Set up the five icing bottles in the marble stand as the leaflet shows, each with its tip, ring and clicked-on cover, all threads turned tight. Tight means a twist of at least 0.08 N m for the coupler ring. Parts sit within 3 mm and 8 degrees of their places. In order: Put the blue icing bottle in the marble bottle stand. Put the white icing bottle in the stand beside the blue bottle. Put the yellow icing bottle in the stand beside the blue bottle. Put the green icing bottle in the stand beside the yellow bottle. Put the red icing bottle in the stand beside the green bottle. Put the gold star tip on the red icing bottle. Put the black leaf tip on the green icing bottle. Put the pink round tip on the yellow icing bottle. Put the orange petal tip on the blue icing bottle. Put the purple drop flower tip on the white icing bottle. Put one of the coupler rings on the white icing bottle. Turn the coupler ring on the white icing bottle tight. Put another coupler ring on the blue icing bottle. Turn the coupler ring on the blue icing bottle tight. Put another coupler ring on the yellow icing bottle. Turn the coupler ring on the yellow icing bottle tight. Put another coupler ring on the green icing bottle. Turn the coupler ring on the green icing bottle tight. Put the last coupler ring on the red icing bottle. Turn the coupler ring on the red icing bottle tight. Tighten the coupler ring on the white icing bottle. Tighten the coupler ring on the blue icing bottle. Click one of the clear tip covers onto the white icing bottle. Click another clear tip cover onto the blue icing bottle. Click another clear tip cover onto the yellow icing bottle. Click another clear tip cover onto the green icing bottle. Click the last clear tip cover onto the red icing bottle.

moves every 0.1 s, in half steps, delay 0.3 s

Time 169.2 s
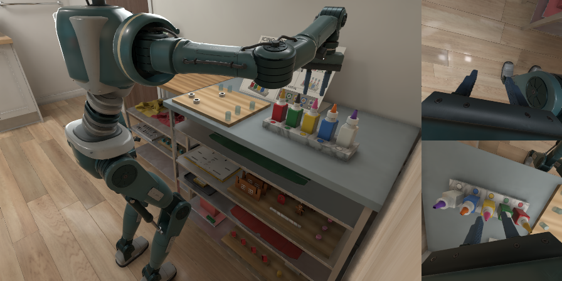C532 R580568436500600500403500525040e531532382 L387714524500600500570500429061e365590546

R426518539501464502500
R424518540501464502500
R426516544501462502500e508500512
R427516543501462502500e511498519
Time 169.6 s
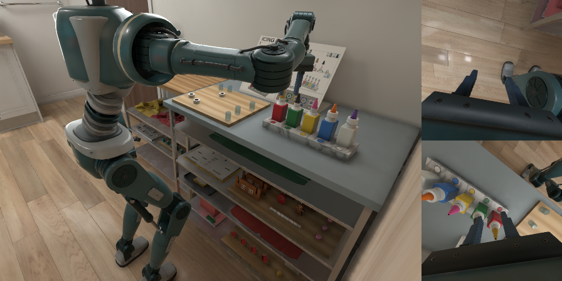C532 R563572445500600500400500496040e530534379 L387713524500600500570500429061e365590546

R426516546500462500503e512502525
R427518547500462500500e514504535
R429518547501464502500
R430518548501464502500
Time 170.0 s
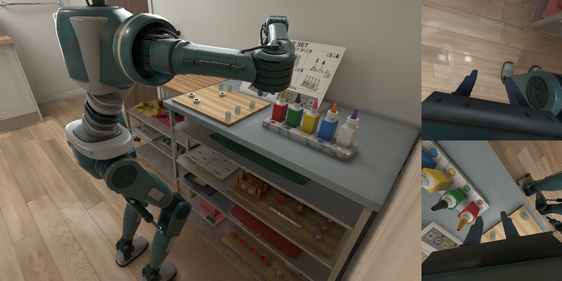C532 R546576454500600500405500467040e531534382 L387714524500600500570500429061e365590546

R431516550501464502500
R432516552500462500500
R433516551500462500500
R434518553501462502500
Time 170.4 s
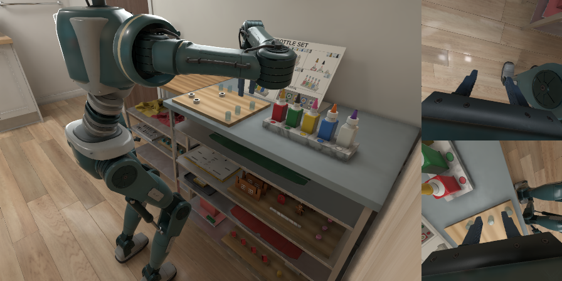C532 R528580466500600500421500439043e535536394 L387713524500600500570500429061e365590546

R436518557501462502500
R437516558500464500500e503504582
R438516560502464499500
R439516559503464501500
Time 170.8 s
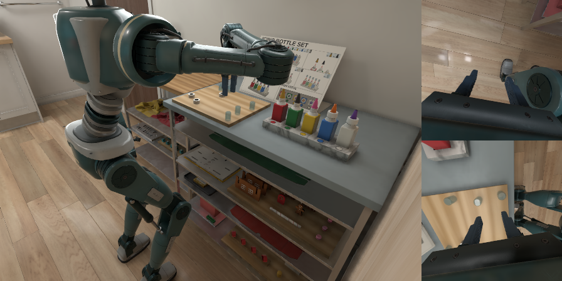C532 R515584477500600500439500421043e538538405 L387713524500600500570500429061e365590546

R439518557501462502500
R439516559500462500500
R439516559500464500500
R446518554502466499500
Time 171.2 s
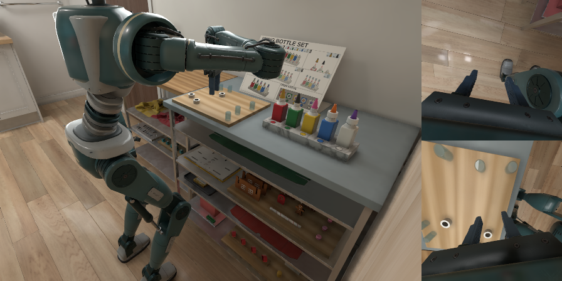C532 R501587490500600500463500407043e537540424 L387714524500600500570500429061e365590546

R453518546503470501500
R468516530501480502500
R483514517500490500500
R494510507
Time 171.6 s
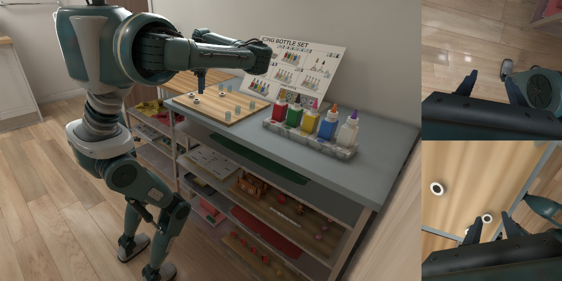C532 R487592504500600500494500400043e531543445 L387714524500600500570500429061e365590546

hold
hold
hold
hold
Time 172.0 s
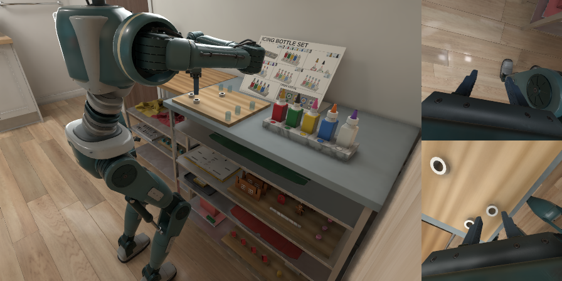C532 R484594507500600500501500400043e530544448 L387714524500600500570500429061e365590546

R499512498
R499528498
R499542498
R499548498
R500538500
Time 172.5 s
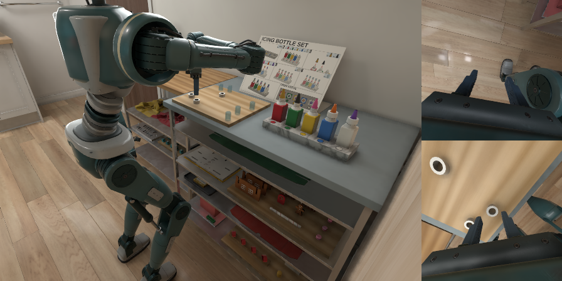C532 R484595507500600500501500400043e530544447 L387713524500600500570500429061e365590546

R500524500
R500512500
R500504500
hold
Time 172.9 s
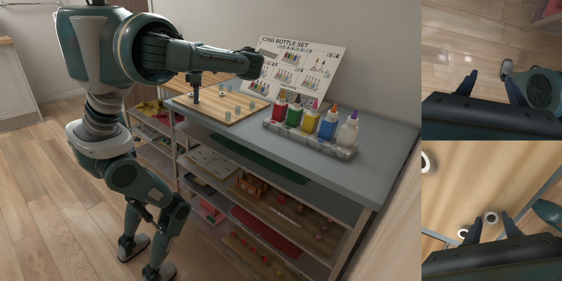C532 R484605507500600500501500400043e529550447 L387713524500600500570500429061e365590546

R500500500500498500481
hold
hold
hold
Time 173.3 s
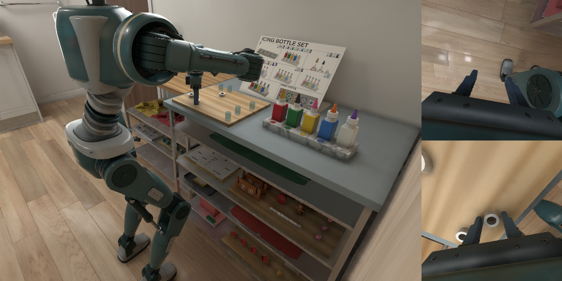C532 R484606507500600500501500400041e529550447 L387714524500600500570500429061e365590546

hold
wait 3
R502484499
R505470496500498500500
R520464482500488500500
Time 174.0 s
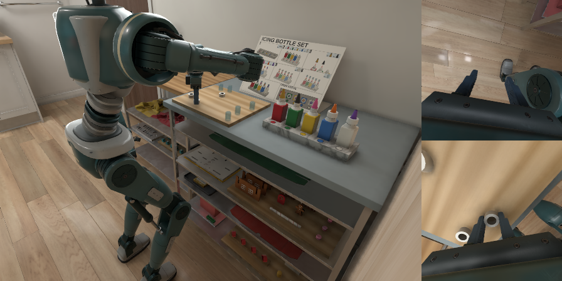C532 R484606507500600500501500400029e529550447 L387714524500600500570500429061e365590546

R538464464500476500500
R558468449500468500500
R568472437500464500500
R572474433500464500500
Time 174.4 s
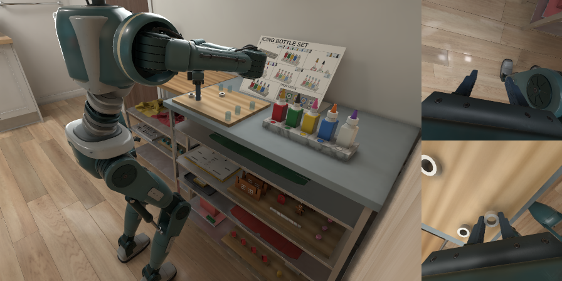C532 R487600504500600500508500400029e531547444 L387714524500600500570500429061e365590546

R571474436500464500500
R571474436498462501500
R572474433498462501500
R573474435500462500500
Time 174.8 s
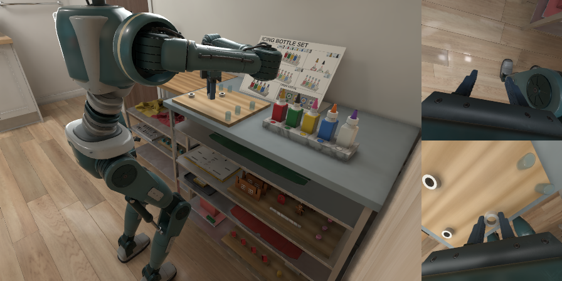C532 R502593490500600501534501406029e537542426 L387713524500600500570500429061e365590546

R574474437499462498500
R578474439499462498500
R578474441500462500500
R579474443500462500500
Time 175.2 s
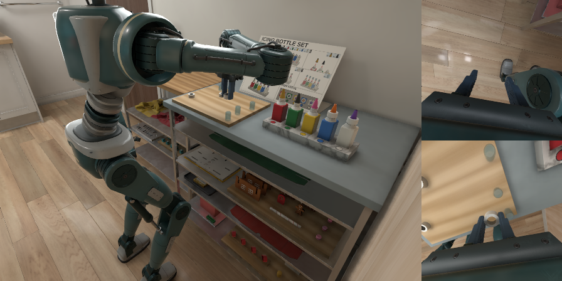C532 R518587475499600501560501420029e537538405 L387714524500600500570500429061e365590546

R580474445499462498500
R584474448499462498500
R585474451500462500500
R586474453498462501500
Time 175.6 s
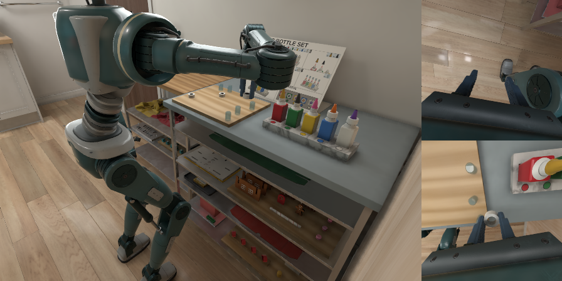C532 R535581462499600501580501441029e534535389 L387713524500600500570500429061e365590546

R588474457499462498500
R591474458499462498500
R588476461500462500500
R590474462500462500500
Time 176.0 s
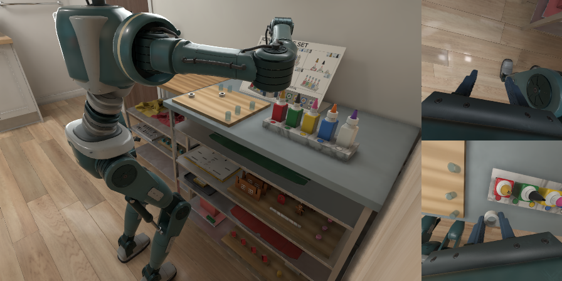C532 R555575452499600500594501466029e531534382 L387714524500600500570500429061e365590546

R589476463499464498500e509486520 Le498500501
R581484466499466498500
R569494472499470498500
R543508484499482498500
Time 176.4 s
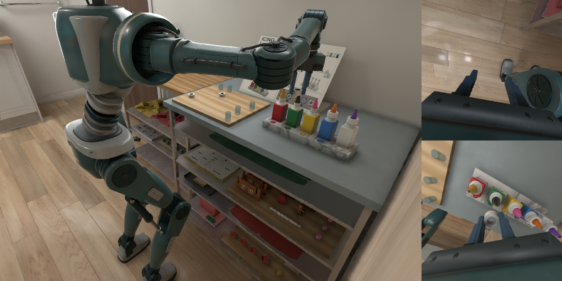C532 R577569442499600500600501497029e532532384 L387714524500600500570500429061e365590546

R523516492499490498500
R508512498
hold
hold
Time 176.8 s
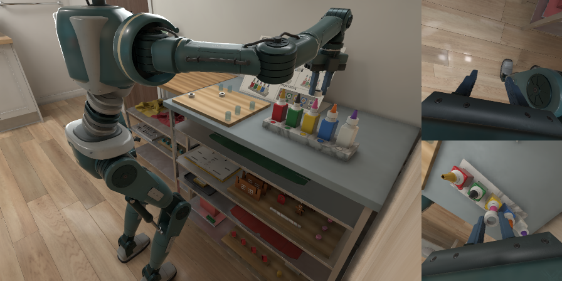C532 R587569437499600500599501512029e533531387 L387713524500600500570500429061e365590546

hold
hold
R500516500
R499530503
R499536503
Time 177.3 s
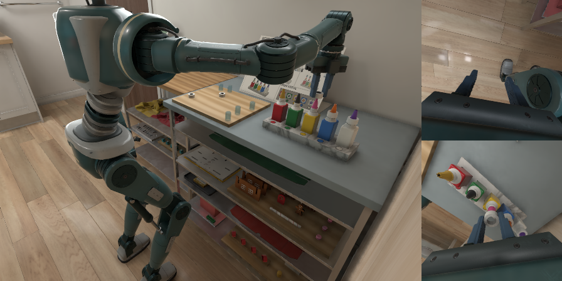C532 R587570437499600500599501513029e533532388 L387714524500600500570500429061e365590546

R500536500
R499530498
R500522500
R500512500
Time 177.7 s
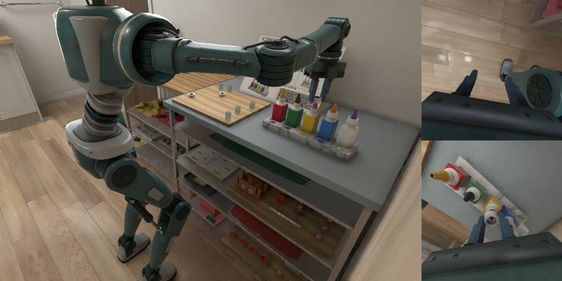C532 R587576438499600500599501513029e533533387 L387714524500600500570500429061e365590546

R500508500500506500500
R500508500501542502500
R499508498501582502500
R499508498498600501500
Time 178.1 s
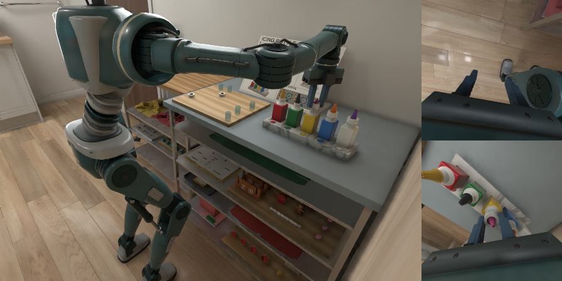C532 R587580438500600500599500513029e533534386 L387714524500600500570500429061e365590546

R499506498498602501505
R499506498498602501500
R499506498498602501500
R497506499500602500500e500496496
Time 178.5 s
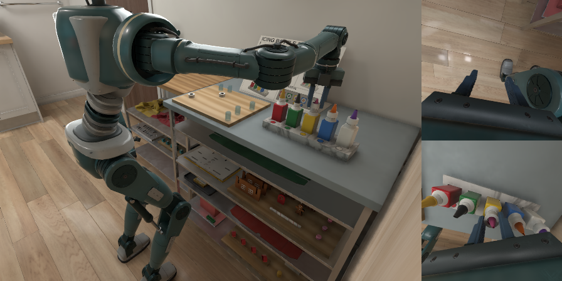C532 R587580438500600501593500463029e533535386 L387714524500600500570500429061e365590546

R498506501500604500500
R497504499498602501500
R500506500498602501500
R500506500498600501500
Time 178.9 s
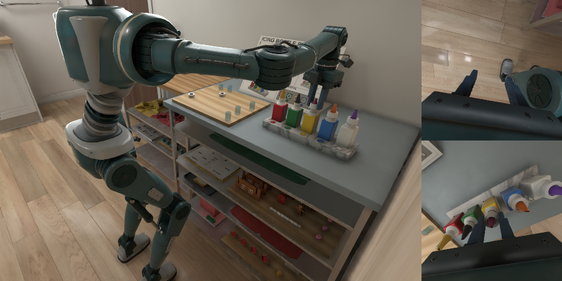C532 R587580438500600501540501408029e533535386 L387714524500600500570500429061e365590546

R498506501498600501500
R498506501498602501500
R498506501498602501500
R500506500501602502500e502496499
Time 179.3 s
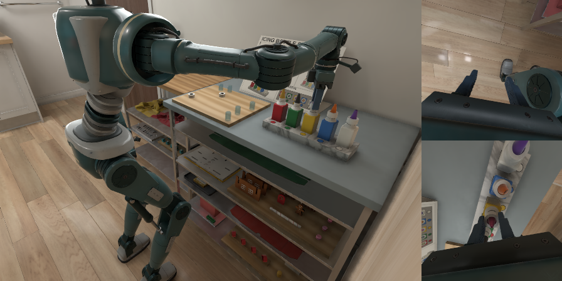C532 R587580438500600501465501406029e533535386 L387714524500600500570500429061e365590546

R500506500501602502500
R500506500500602500500
R499506503498598501500
R499506503500578500500
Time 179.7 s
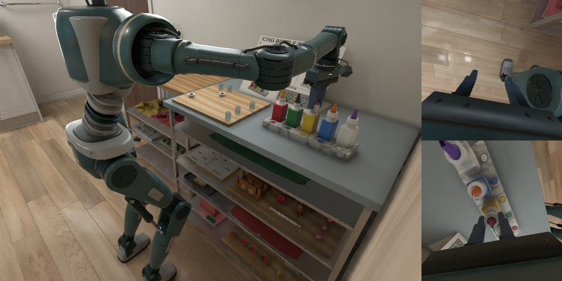C532 R587580438500600500410500457029e533535386 L387714524500600500570500429061e365590546

R501506502500552500510
R501504502501526502507
hold
R500500500
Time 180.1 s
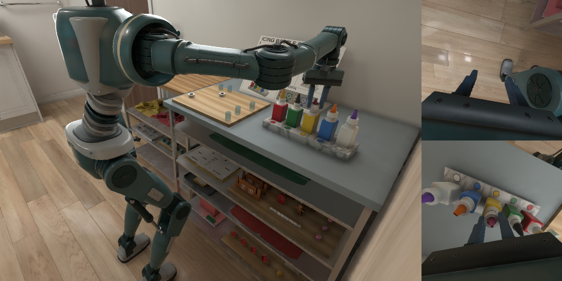C532 R587581438500600500403500526028e533535387 L387714524500600500570500429061e365590546

hold
hold
hold
R500500500500456500500
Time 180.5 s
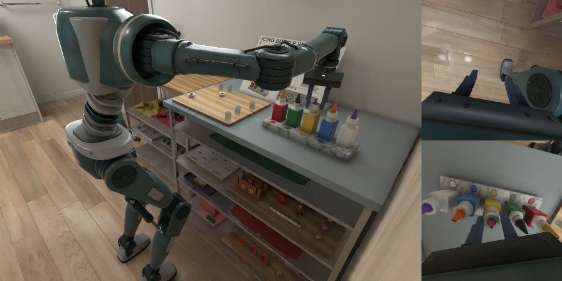C532 R587581438499600500407499537035e533535387 L387713524500600500570500429061e365590546

R500500500500410500500
R500500500500394500500
R500500500501394502500
R499500498501394502500
R500500500502392499500e500494496
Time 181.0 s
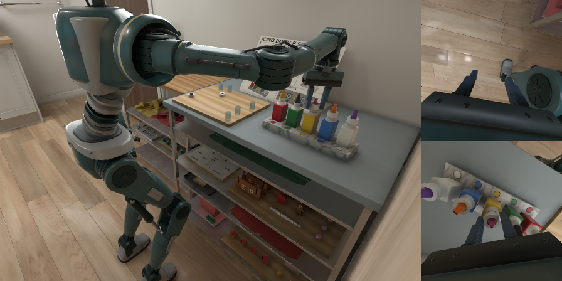C532 R587581438500600500400500504035e533535387 L387713524500600500570500429061e365590546

R500500500502394499500
R500500500500394500500
R500500500500392500500
R500500500501392502500
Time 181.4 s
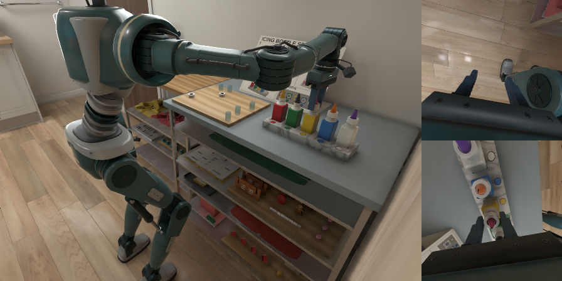C532 R587581438500600500429500429035e533535387 L387713524500600500570500429061e365590546

R499500498501394502500
R500500500500392500500
R500500500500392500500
R500500500501392502500
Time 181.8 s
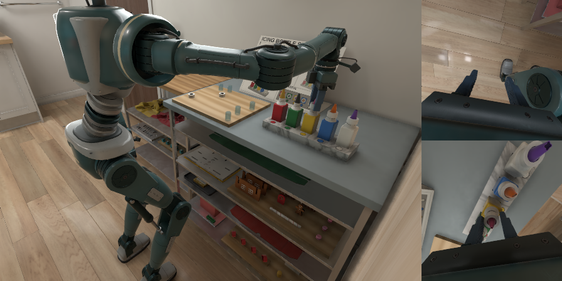C532 R587581438499600500503500400035e533535387 L387713524500600500570500429061e365590546

R500500500501392502500e502494499
R500500500502394499500
R500500500502392499500
R500500500501392502500
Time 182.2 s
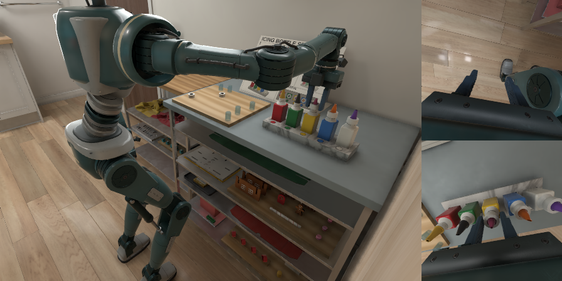C532 R587581438499600500576501435035e533535387 L387713524500600500570500429061e365590546

R500500500501392502500
R500500500500394500500
R500500500500394500500
R500500500501392502500
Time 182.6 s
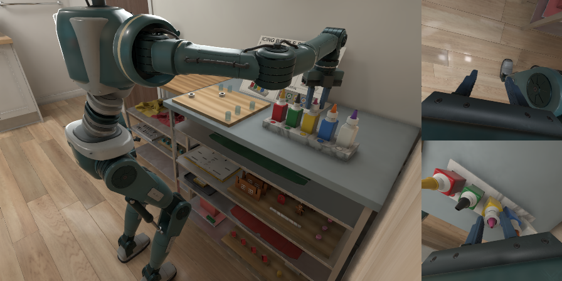C532 R587581438499600500599501511035e533535387 L387713524500600500570500429061e365590546

R500502500501392502500
R500500500500392500500e500494496
R500500500500392500500
R499500498501396502500
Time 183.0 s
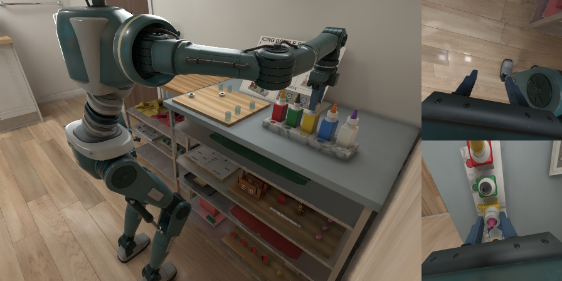C532 R587581438499600500560500580035e533535387 L387713524500600500570500429061e365590546

R500500500501420502500
R500500500500446500500
R500500500500472500500
hold
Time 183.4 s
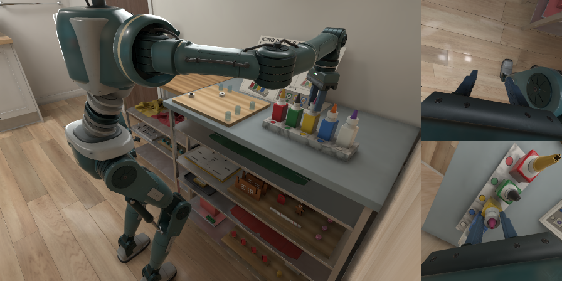C532 R587581438499600500483500599035e533534386 L387714524500600500570500429061e365590546

hold
R500500500500502500488
hold
hold
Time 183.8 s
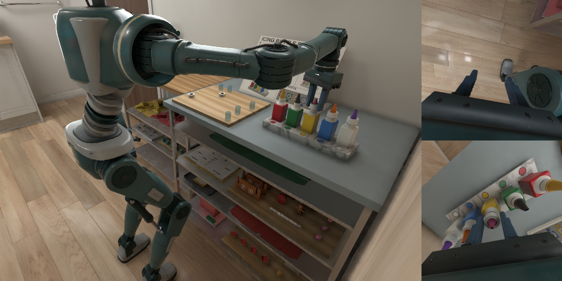C532 R587581438499600500458499591035e533534387 L387713524500600500570500429061e365590546

hold
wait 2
R500500500499544498500
R500500500499590498500
R500500500500608500500
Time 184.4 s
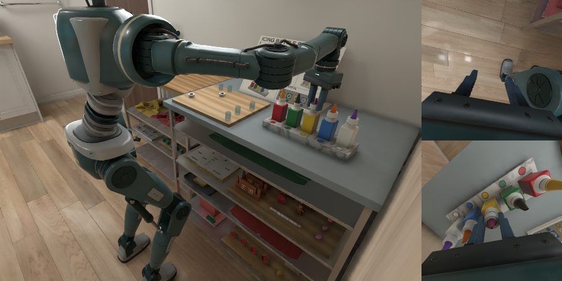C532 R587581438499600500459499591029e533534387 L387713524500600500570500429061e365590546

R500500500500608500500
R500500500499606498500
R500500500499608498500e502496499
R502500499500608500500
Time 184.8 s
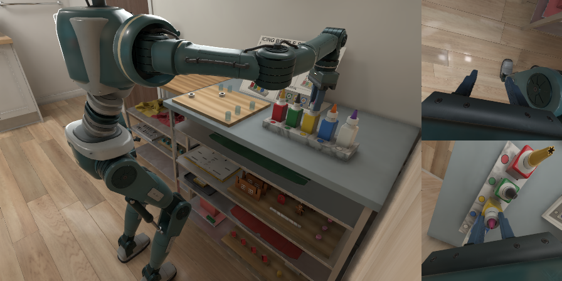C532 R587581438499600500513500599029e533535386 L387714524500600500570500429061e365590546

R501500497500608500500
R500500500497608499500
R500500500497610499500
R500500500499606498500
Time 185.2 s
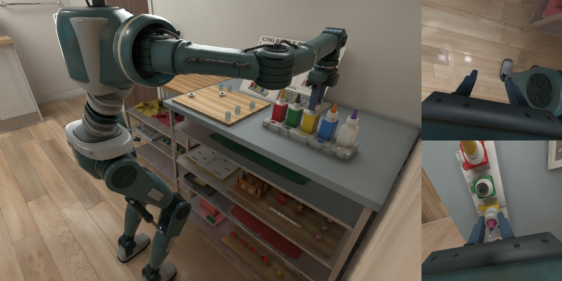C532 R587581438499600501581500559029e533535386 L387713524500600500570500429061e365590546

R499500498500606500500e501496497
R499500498500608500500
R500500500497610499500
R500500500497608499500
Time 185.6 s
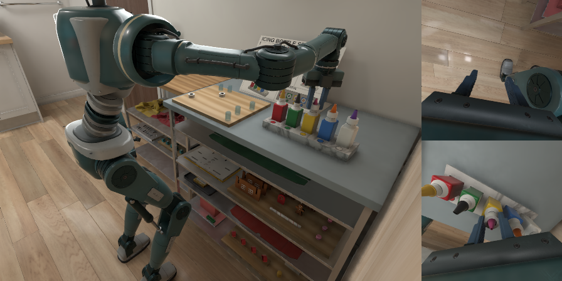C532 R587581438500600500598500481029e533535387 L387714524500600500570500429061e365590546

R500500500497608499500
R499500498500608500500
R499502498500606500500
R499502498497608499500e502494499
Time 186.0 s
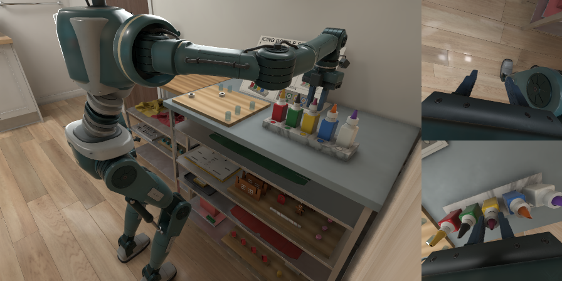C532 R587581438500600500543501410029e533535387 L387714524500600500570500429061e365590546

R500502500498608501500
R500500500498606501500
R499500498498608501500
R497500499498608501500
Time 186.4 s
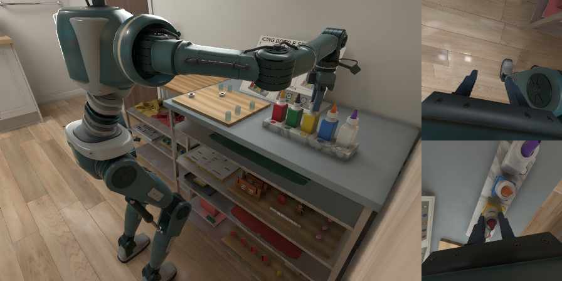C532 R587582438500600501473501404029e533535386 L387713524500600500570500429061e365590546

R497500499498608501500
R500500500498606501500
R500500500498602501500
R500500500498582501500
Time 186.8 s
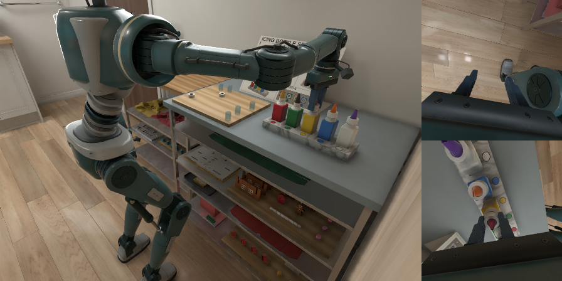C532 R587582438500600501411500454029e533535386 L387714524500600500570500429061e365590546

R500500500500554500510
R500500500500528500507
hold
hold
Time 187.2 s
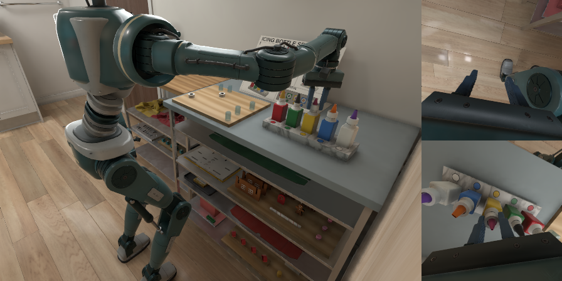C532 R587582438500600500403499525029e533536387 L387713524500600500570500429061e365590546

hold
hold
R500500500500454500500
R500500500500408500500e501492497
R498500501500394500500
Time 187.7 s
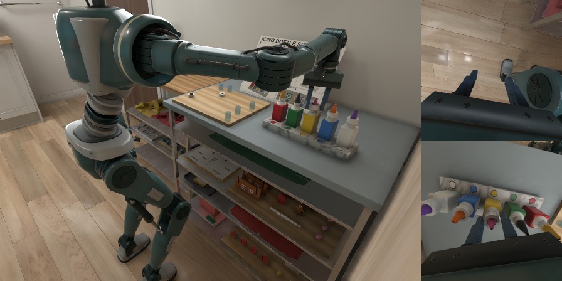C532 R587582438500600500407499537036e533536387 L387714524500600500570500429061e365590546

R500500500501392502500
R500502500501392502500
R500500500500392500500
R499498498502394499500
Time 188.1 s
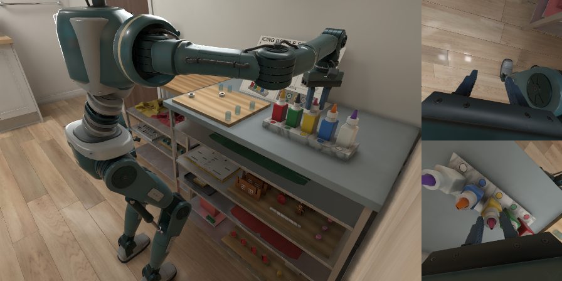C532 R587582438500600500401500484036e533535386 L387714524500600500570500429061e365590546

R500500500501394502500
R500502500500394500500
R500500500500392500500
R500498500501392502500
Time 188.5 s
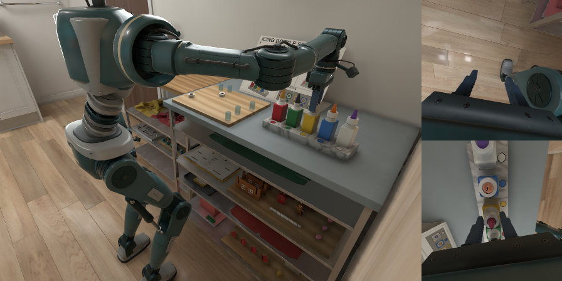C532 R587582438500600500445500416036e533535386 L387714524500600500570500429061e365590546

R500500500501394502500
R500500500502392499500e501496497
R500500500502392499500
R500500500501392502500
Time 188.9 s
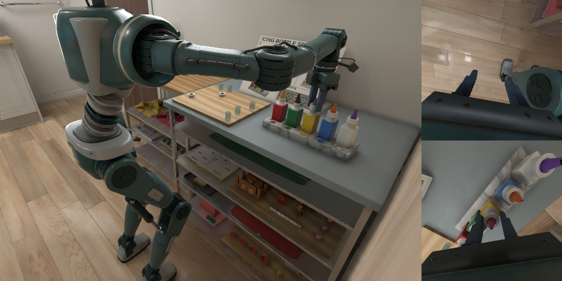C532 R587582438499600500524500403036e533535387 L387713524500600500570500429061e365590546

R500500500501394502500
R500500500500392500500
R500500500500392500500
R500500500501392502500e502494499
